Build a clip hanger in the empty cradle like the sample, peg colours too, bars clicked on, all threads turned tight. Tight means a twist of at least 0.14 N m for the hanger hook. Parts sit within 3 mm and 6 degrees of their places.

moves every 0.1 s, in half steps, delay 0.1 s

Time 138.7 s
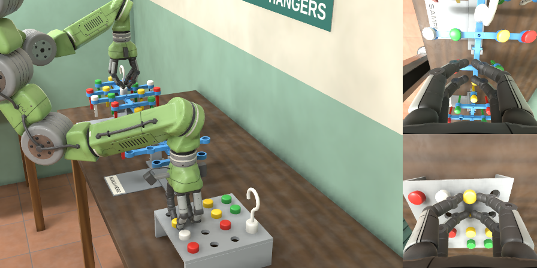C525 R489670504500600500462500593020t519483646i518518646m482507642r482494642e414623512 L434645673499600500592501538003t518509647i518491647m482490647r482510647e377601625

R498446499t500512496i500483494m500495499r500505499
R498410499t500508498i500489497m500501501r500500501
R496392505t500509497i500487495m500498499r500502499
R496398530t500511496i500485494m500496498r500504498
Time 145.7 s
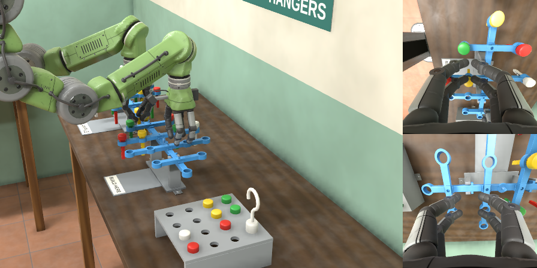C525 R487653576499600501462499593031t519477647i518523647m482524647r482477646e424609535 L452650609500600501593500538003t518509647i518491647m482490647r482510647e377608607

R585518387 L502504478
R581520384
R575524384
R568526386
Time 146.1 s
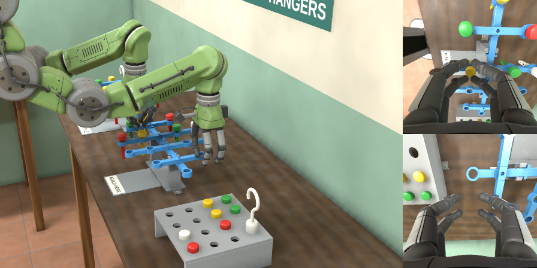C525 R505656553499600501462499593031t519477647i518523647m482524647r482477646e434608529 L453651603500600500593500537003t518509647i518491647m482490647r482510647e378608606

R555526401
R541524422
R524522453
R511520476 L498498501
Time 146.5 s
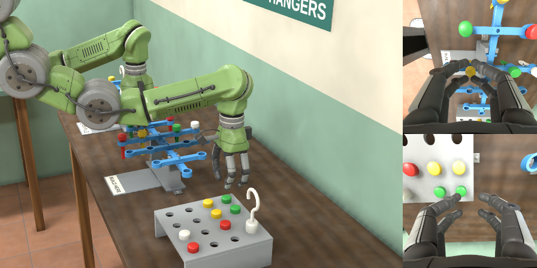C525 R518662532499600501462499593031t519477647i518523647m482524647r482477646e442606522 L453651603500600500593500538003t518509647i518491647m482490647r482510647e378608606

R502512494
hold
hold
hold
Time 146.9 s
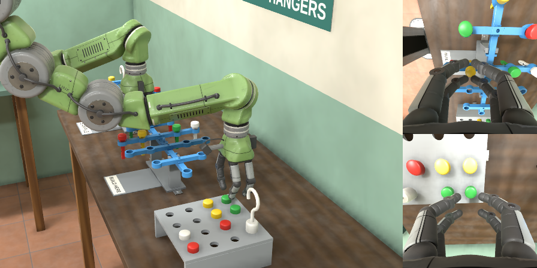C525 R519665529500600500462500593031t519477647i518523647m482524647r482477646e443606520 L453651603500600500593500538003t518509647i518491647m482490647r482510647e378608606

hold
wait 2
R495498503
hold
hold
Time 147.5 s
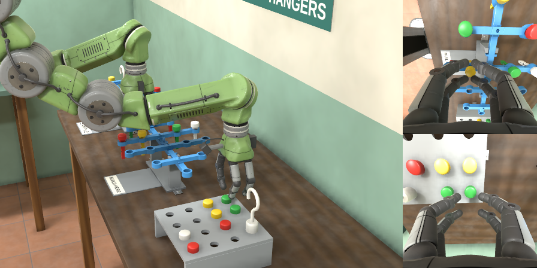C525 R519665529500600500462500593031t519477647i518523647m482524647r482477646e442606521 L453651603500600500593500538003t518509647i518491647m482490647r482510647e379608606

hold
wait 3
R498510501500498500500
R496524501t500503500i500497500m500497500r500502500
R496528501t500505500i500495500m500494500r500505500
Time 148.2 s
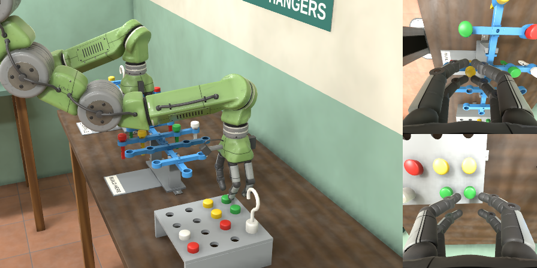C525 R519667530499600500461500592031t519477647i518523646m482524647r482477646e442606521 L453651603500600500593500538003t518509647i518491647m482490647r482510647e379608606

R498522501t500505500
R498512501t500505500i500495500m500494500r500505500
Rt500501500i500499500m500495500r500505500
Rr500505500
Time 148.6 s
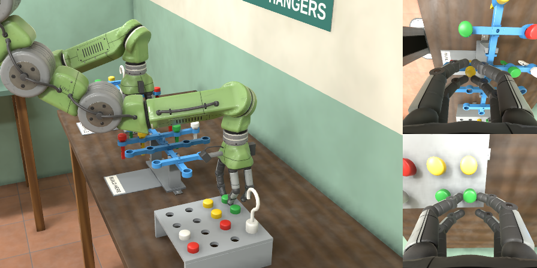C525 R519670530500600500461500592022t519481647i518520647m482517647r482482646e442607521 L453651603500600500593500538003t518509647i518491647m482490647r482510647e379608606

Rt500506498i500492497m500493497r500506498
Rt500511496i500485495m500487494r500512495
R496498499t500515494i500479492m500483492r500516492
R496474499i500480492r500512494
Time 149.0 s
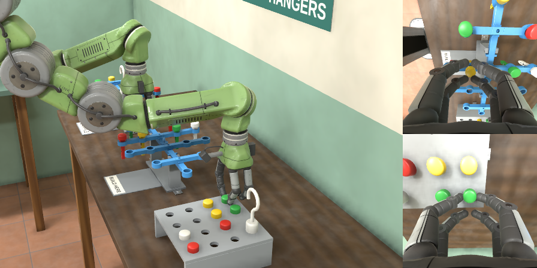C525 R519670530500600500461500592020t518482646i518518646m482507643r482492643e442607521 L453651603500600500593500538003t518509647i518491647m482490647r482510647e379608606

R498444499t500513496i500483494m500494498r500506498
R498416501t500509497i500489496m500500501r500500501
R494406505t500510497i500487496m500498500r500502500
R488416526t500512496i500484495m500496498r500505498
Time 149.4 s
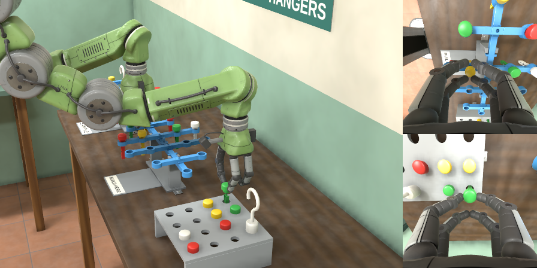C525 R519659530500600500461500592020t518483647i518518646m482506643r482492644e442605521 L454651603500600500593500538003t518509647i518491647m482490647r482510647e379608606

R480432555t500513495i500482493m500493496r500507496
R466448590t500514495i500480492m500492496r500509496
R457454614t500514494i500479491m500491496r500509496
R451464627
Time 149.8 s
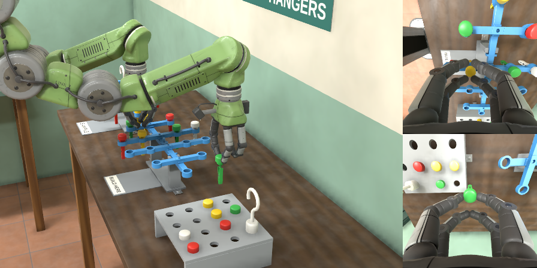C525 R514646543500600500461500592019t518483647i518518647m482505643r482493643e441602525 L453651603500600500593500538003t518509647i518491647m482490647r482510647e379608606

R451468627
R455476614
R463482591
R477494558t500513495i500481493m500493497r500507497
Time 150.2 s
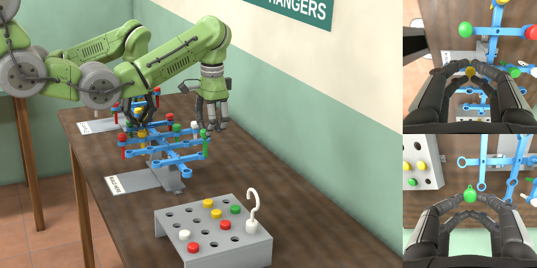C525 R505640567500600500461500592019t518483647i518518646m482505643r482493643e438600535 L453651603500600500593500538003t518509647i518491647m482490647r482510647e379608606

R487504532t500509497i500487496m500499500r500501500
R494506513t500506498i500490497m500502501r500498501
hold
hold
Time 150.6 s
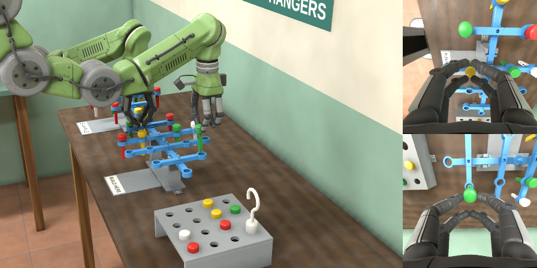C525 R503640574500600500461500592020t518483647i518519647m482507644r482492644e438600539 L453651603500600500593500538003t518509647i518491647m482490647r482510647e379608606

hold
hold
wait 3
R499498498
hold
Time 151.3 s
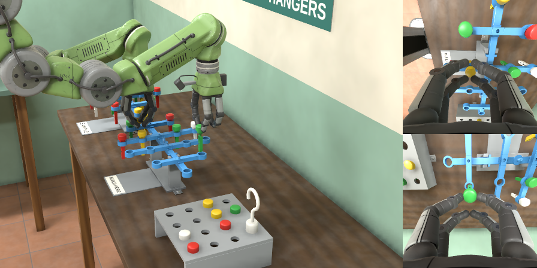C525 R503640573500600500461500592020t518483647i518519647m482507644r482491644e438600539 L453651603500600500593500538003t518509647i518491647m482490647r482510647e379608606

hold
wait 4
R500510500e498496499
R502524499e498502499 L499498502
R501536498e498514499 Le504496501
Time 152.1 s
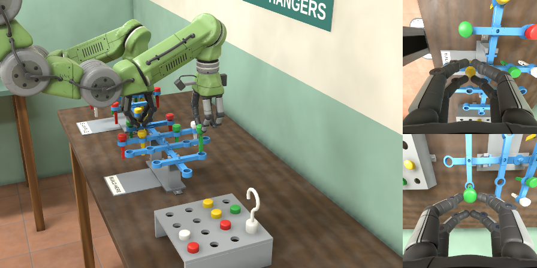C525 R504641573500600500461500592020t518483647i518519647m482507644r482491644e438599539 L453651603500600500593500538003t518509647i518491647m482490647r482510647e378608606

R498544499 L498500499
R499544502 L498504499
R498544499 L498508499
R498536499 L498510499
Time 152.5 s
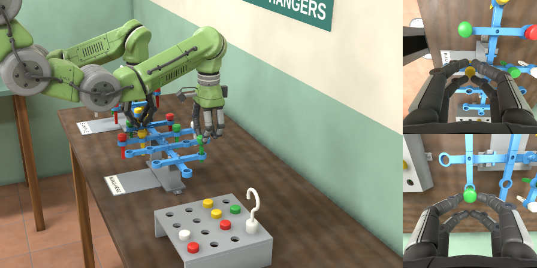C525 R504650573499600500461500592020t518483647i518519647m482507644r482491644e437603538 L454651603500600500593500538003t518509647i518491647m482490647r482510647e378608606

R496530499 L498510499
R498520499 L498512499
R498516499 L498512499
R498514499 L498514499
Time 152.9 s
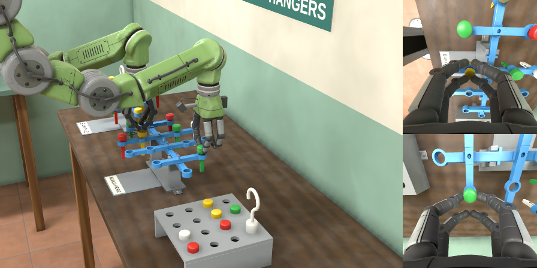C525 R504656573500600500461500592020t518483647i518519647m482507644r482491644e436605538 L454654603500600500593500538003t518509647i518491647m482490647r482510647e378609606

R498516499 L498516499
R498514499 L498514501
R498510499t500508497i499489496m500499499r500501499 L498512501
R498510499t500510496i499487495m500497498r500503498
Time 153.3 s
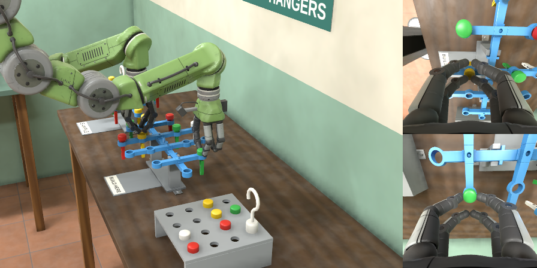C525 R504659573500600500461500592020t518483647i518518646m482507644r482491644e436606538 L454656603501600499593500537003t518509647i518491647m482490646r482510646e378610606

R498508499t500508498i499489497
R498502499t500502499i500496499m500499500r500501500 L498506501
R498498499t500499500i500500501m500502501r500498501 L498502499m500501501
R498498499t500499500i500501500m500503501r500497501 L498492499
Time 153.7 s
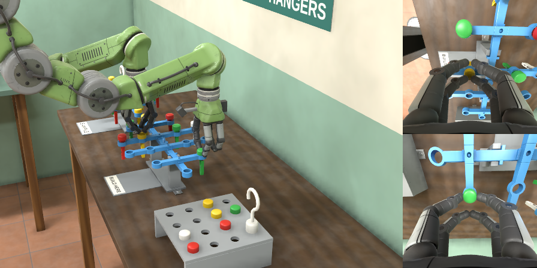C525 R504659573500600500461500592020t518482647i518519646m482506643r482492643e437606538 L454656603501600499593499537003t518509647i518491647m482490646r482510646e378610606

R498496499t500498500i500502500m500503501r500497501 L499484502m500502501
R496490499t500498500i500502500m500503501r500497501 L511482505
R497480497t500494500i500506500m500508501r500492501 L528482512m500500499
R495474494t500496500i500504500m500512502r500490502 L557486525
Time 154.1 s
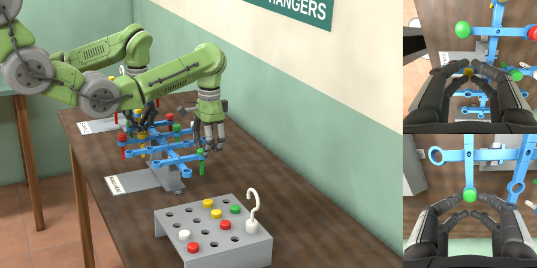C525 R504658573500600500461500592025t518480647i518521647m482509644r482489644e436606538 L455654604500600499593500538003t518509647i518491647m482491647r482510647e379609606

R498472487t500498500i500502500m500511502r500490502 L585488537
R494484457m500508501r500493501 L608492546
R491496423i500499500 L617492548
R483510387 L608492544
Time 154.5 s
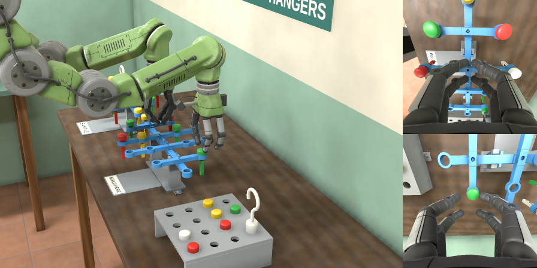C525 R504654570500600500461500592032t518476647i518524647m482521646r482479646e435606536 L470652611499600499593501538003t518509647i518491647m482491646r482510647e395604608

R479512365m500502501 L591492537
R476514352 L565496527
R478514352 L541498518501498496500
R478516352r500499500 L518500511
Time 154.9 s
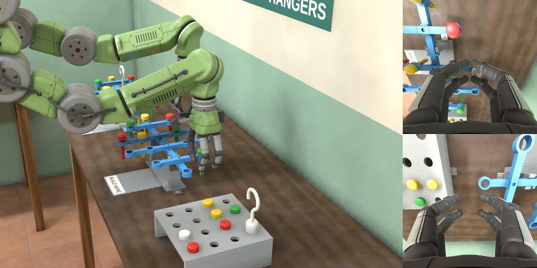C525 R501656544500600501461499592031t518476647i518524647m482524647r482477646e427610524 L490651618499600499593501537003t518509647i518491647m482491646r482510647e413595612

R479518355
R479518355
R480518359
R484516377 L498498499
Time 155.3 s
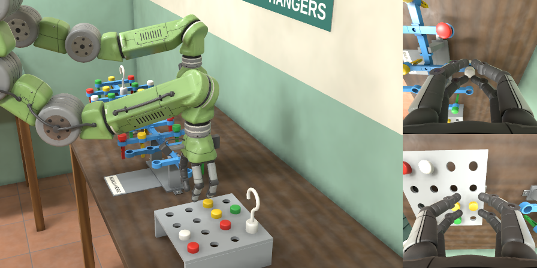C525 R496660514500600501461499592031t518476647i518524647m482524647r482476646e421613515 L493651620500600500592500538003t518509647i518491647m482491646r482510647e416594612

R485516402
R491516437
R495516467
R496510491
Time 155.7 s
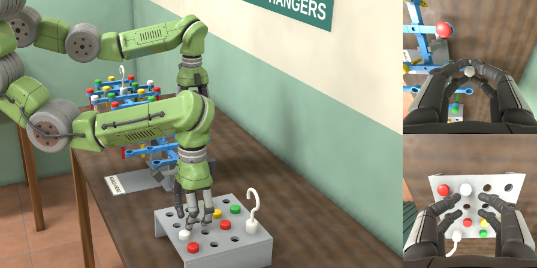C525 R494663493500600501461499592031t518476647i518524647m482524647r482476646e419613509 L493651619500600500592500538003t518509647i518491647m482491646r482510647e416594612

hold
hold
hold
hold
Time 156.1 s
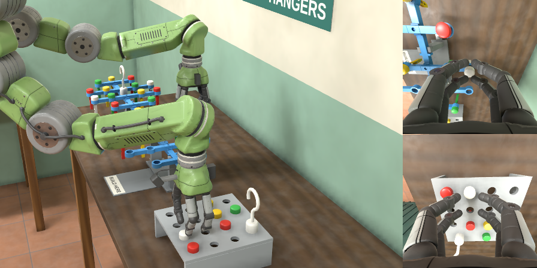C525 R494665492500600500461500592031t518476647i518524647m482524647r482476646e419614509 L493651620500600500592500538003t518509647i518491647m482491646r482510647e416594612

R498512501
R499524502t500503500i500497500m500496500r500502500
R498528501t500506500i500495500m500494500r500508500
R498522501i500495500m500494500r500509500
